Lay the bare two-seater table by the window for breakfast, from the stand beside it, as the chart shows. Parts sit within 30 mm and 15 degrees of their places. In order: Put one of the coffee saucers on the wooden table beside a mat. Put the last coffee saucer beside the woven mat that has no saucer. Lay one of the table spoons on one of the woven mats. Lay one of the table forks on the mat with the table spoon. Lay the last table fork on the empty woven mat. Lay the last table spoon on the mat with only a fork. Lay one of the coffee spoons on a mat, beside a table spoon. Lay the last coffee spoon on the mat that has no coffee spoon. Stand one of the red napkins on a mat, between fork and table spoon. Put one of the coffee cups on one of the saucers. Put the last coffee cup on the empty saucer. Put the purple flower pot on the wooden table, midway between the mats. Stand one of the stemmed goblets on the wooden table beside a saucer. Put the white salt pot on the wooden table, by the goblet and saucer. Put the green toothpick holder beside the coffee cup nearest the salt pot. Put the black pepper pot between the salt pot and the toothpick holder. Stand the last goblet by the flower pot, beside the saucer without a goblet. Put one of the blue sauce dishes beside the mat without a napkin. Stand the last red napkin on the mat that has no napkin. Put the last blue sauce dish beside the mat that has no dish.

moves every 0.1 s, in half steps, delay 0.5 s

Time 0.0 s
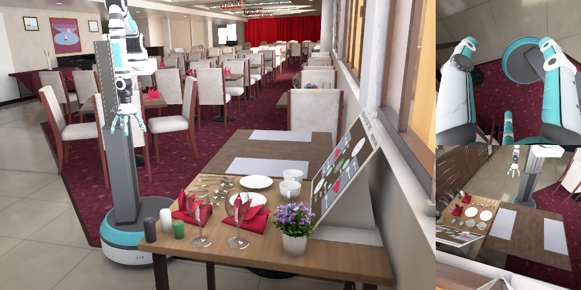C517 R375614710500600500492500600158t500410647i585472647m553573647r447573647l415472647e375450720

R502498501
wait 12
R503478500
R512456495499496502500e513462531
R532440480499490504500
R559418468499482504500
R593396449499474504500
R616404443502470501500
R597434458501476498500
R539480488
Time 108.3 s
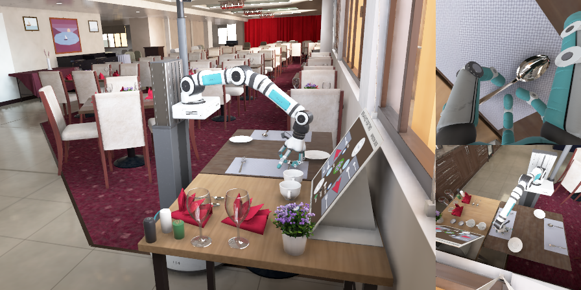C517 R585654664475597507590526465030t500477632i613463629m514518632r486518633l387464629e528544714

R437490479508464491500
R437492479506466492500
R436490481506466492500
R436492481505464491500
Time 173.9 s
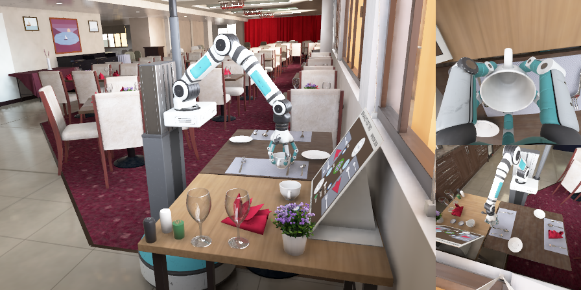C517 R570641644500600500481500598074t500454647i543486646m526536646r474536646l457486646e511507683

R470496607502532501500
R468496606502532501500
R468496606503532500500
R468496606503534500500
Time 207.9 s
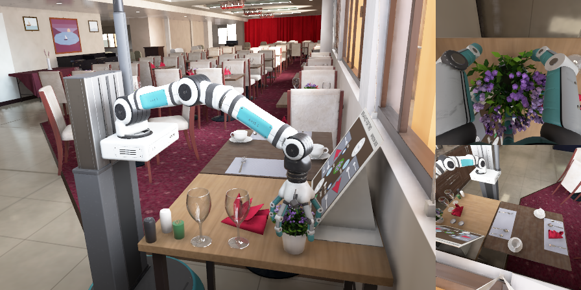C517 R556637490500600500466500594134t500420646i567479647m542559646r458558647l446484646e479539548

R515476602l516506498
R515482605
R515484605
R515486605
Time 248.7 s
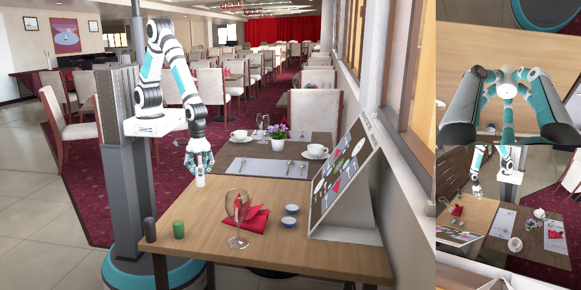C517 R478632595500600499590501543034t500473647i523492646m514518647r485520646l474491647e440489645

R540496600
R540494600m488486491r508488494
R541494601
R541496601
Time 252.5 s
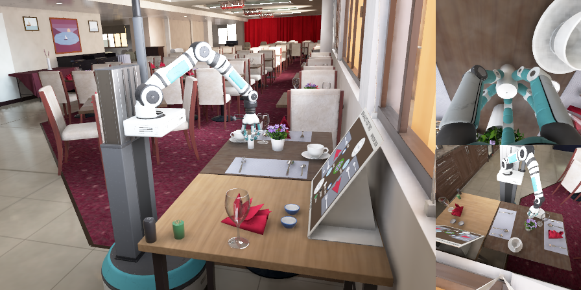C517 R545645754500600500590500543033t500473647i523492646m514518647r485520647l474491647e477515717

Rt500506498i494502498m494492496r505494497l508502497
Rt500500501i499500500m499500500r500500501l500500501
Rt500499500i501500500m500501500r500501500l499500500
Rm500501500r500501500
Rt500499499i501500499m500500499r500500499l500500499
Rm501500499r499501499l499500499
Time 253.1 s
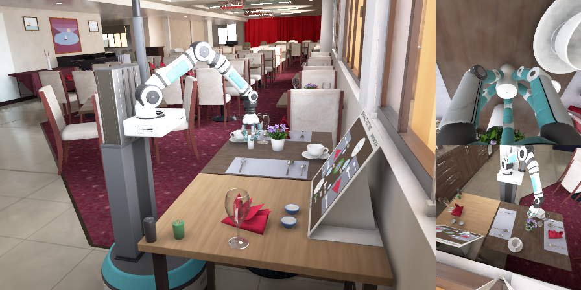C517 R545645754500600500590500543034t500473647i523492646m514518647r485519647l474491647e477515717

Rt500495499i505498499m503504499r497504499l496498499
Rt500493500i508498500m507510499r494508499l492498500
Rt500495500m506509500r496507500l494499500
Rm503506500r498504500l497500500
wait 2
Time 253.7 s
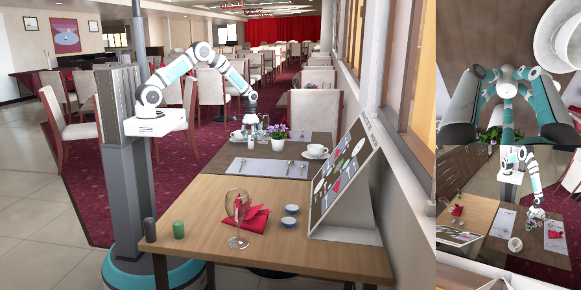C517 R545645754500600500590500543039t500470647i525491646m515520647r484521647l472490647e477515717

R497478497t500498500i502499500m501502500r499502500l499500500
R495456491
R488444470i502499500
R479444447500498500500
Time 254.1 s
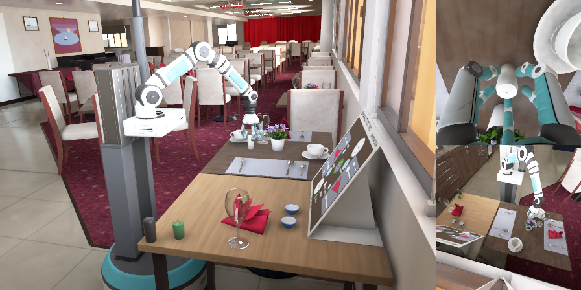C517 R545645754500600500590500543054t500465646i533490646m521528646r480528646l466489646e477515717

R471454422
R466466405
R463476397500498500500
R462484394
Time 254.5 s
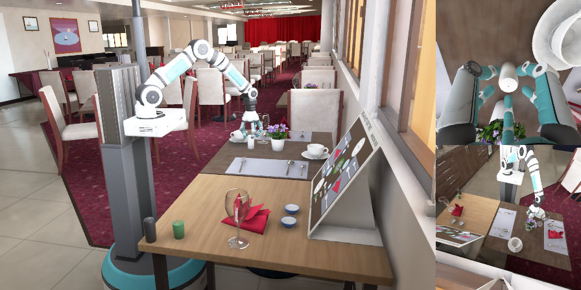C517 R544638751500600500590500543058t500463646i534489646m521530646r479530646l466489646e474510714

R462490394499498502500
R462494394499496502500
R461498396
R461500396500498500500
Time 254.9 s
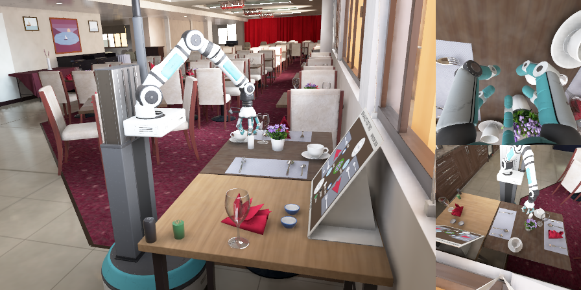C517 R538631735501600500590499544058t500463646i535488646m522530646r479530646l465489646e469501707

R461500396500496500500
R461500393
R462502394497498500500
R462502394497498500500
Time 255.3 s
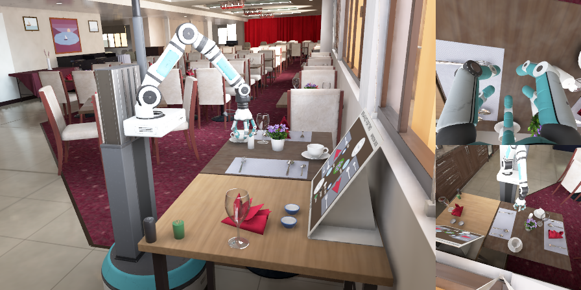C517 R529629709500600500589500547058t500463646i535488646m522530646r479530646l465489646e461492693

R462502394497496500500
R462500394
R461502396500498500500
R461502396500496500500
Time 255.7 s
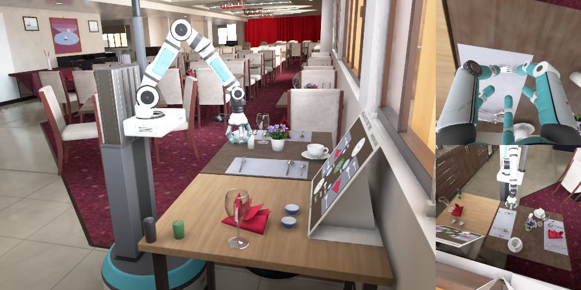C517 R521630686500600501588499548058t500463646i535488646m522530646r479530646l465489646e457488683

R462502394
R462502394497498500500
R462502394497498500500
R462500394499496502500
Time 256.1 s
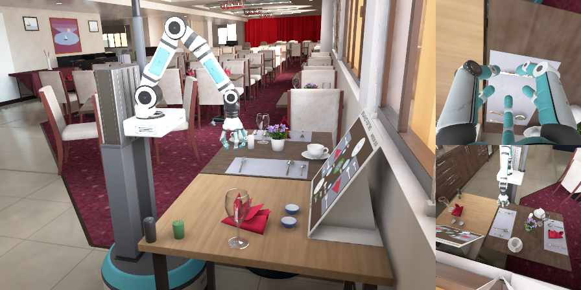C517 R513631664500600501586499550058t500463646i535488646m522530646r479530646l465489646e453486674

R462500394
R462502394497498500500
R462504394497496500500
R462502394
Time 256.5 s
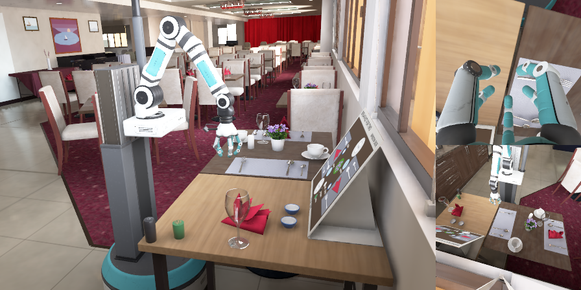C517 R505631641501600501585499552058t500463646i535488646m522530646r479530646l465489646e450486665

R462502394500498500500
R464502396500498500500
R464502396497496500500
R464502396497496500500
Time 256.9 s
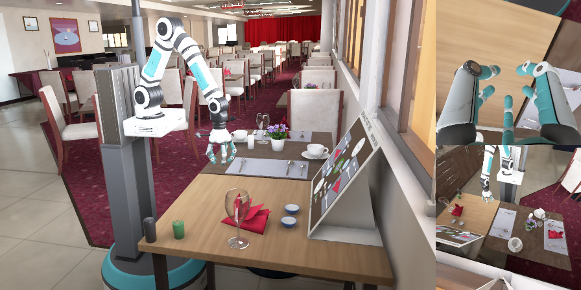C517 R498632621500600500584500554058t500463646i535488646m522530646r479530646l465489646e448487657

R461502396
R461502396499498502500
R463500397497496500500
R463502397
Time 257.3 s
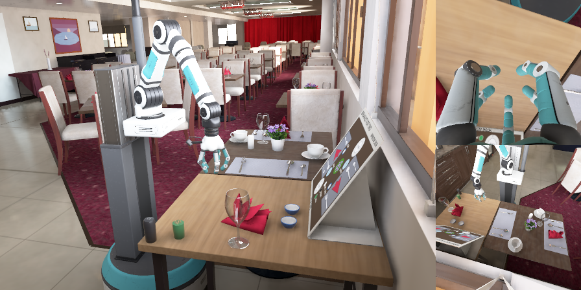C517 R490633598500600501583499556058t500463646i535488646m522530646r479530646l465489646e446491646

R463502397498498499500
R463502397500498500500
R463500397499496502500
R463502397
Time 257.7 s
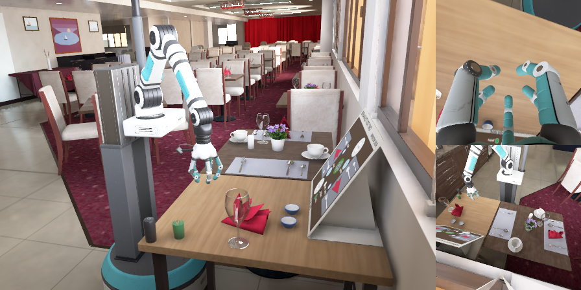C517 R482633575500600501581500558058t500463646i535488646m522530646r479530646l465489646e444496635

R463502397498498499500
R463502400498498499500
R463500403
R467500411497498500500
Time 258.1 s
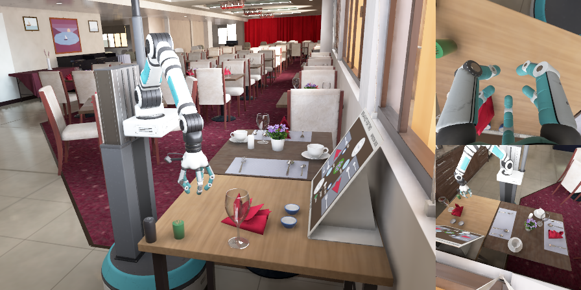C517 R473634549500600501580499560058t500463646i535488646m522530646r479530646l465489646e440507620

R473500429
R481500448
R489498473
hold
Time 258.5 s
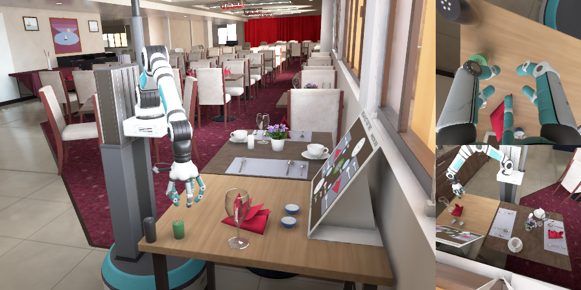C517 R466635530500600501579499561058t500463646i535488646m522530646r479530646l465489646e438516612

hold
hold
hold
hold
